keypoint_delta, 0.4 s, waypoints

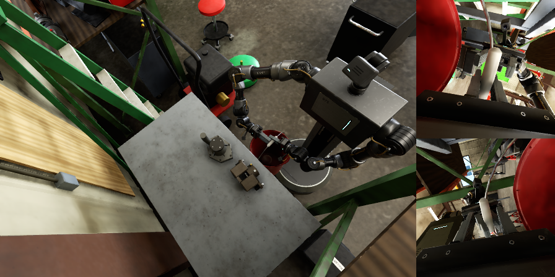R 149 1344 525, 72 7 -69, -6 100 4, 45. L 172 1352 547, -69 26 67, -19 -97 17, 19. Camera 2392, -16 91 39, 98 18 0

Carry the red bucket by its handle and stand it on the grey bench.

R529503473500501498500501499 L501499500503518496496480503
